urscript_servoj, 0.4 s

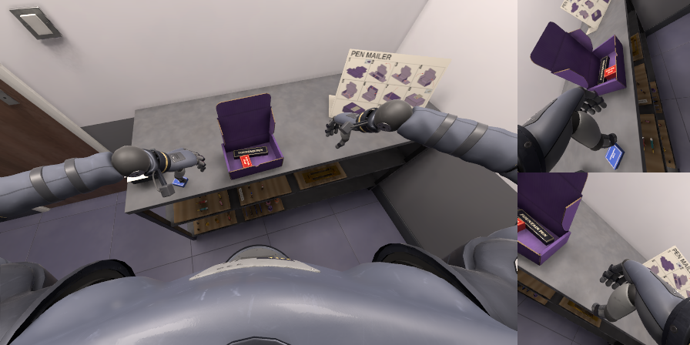R joints 69 72 -84 114 56 -48 37, 520 -299 973, 0 0 -100, 97 26 0, 44, tips 15 17 124, 21 76 126, 4 77 126, -13 77 122, -27 79 110. L joints 60 70 -86 127 49 -44 17, 427 216 925, 8 11 -99, -66 75 3, 55, tips 15 -12 125, 21 -82 125, 4 -81 125, -12 -82 122, -27 -84 109. Torso joints 767. Base. Head -3 60. Camera 116 -3 1461, 49 -3 -87, -5 -100 0
servoj([1.2042, 1.2526, -1.4619, 1.9842, 0.9837, -0.8450, 0.6540]) # right
rq_move(138) # right
set_thumb([0.015, 0.017, 0.124]) # right
set_index([0.021, 0.076, 0.126]) # right
set_middle([0.004, 0.077, 0.126]) # right
set_ring([-0.013, 0.077, 0.122]) # right
set_little([-0.027, 0.079, 0.110]) # right
servoj([1.0447, 1.2278, -1.5061, 2.2145, 0.8542, -0.7675, 0.2962]) # left
rq_move(109) # left
set_thumb([0.015, -0.012, 0.125]) # left
set_index([0.021, -0.082, 0.125]) # left
set_middle([0.004, -0.081, 0.125]) # left
set_ring([-0.012, -0.082, 0.122]) # left
set_little([-0.027, -0.084, 0.109]) # left
set_torso([0.767])
set_base([0.000, 0.000, 0.0000])
set_head([-0.0516, 1.0527])

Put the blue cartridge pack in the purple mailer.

servoj([1.2038, 1.2518, -1.4622, 1.9836, 0.9829, -0.8451, 0.6543]) # right
set_ring([-0.013, 0.076, 0.122]) # right
servoj([0.9491, 1.2757, -1.4614, 2.1814, 0.6476, -0.7860, 0.5991]) # left
rq_move(88) # left
set_thumb([0.015, -0.007, 0.125]) # left
set_index([0.021, -0.086, 0.125]) # left
set_middle([0.004, -0.086, 0.125]) # left
set_ring([-0.012, -0.087, 0.122]) # left
set_little([-0.027, -0.089, 0.109]) # left
set_base([0.000, 0.000, 0.0002])
set_head([-0.0528, 1.0520])
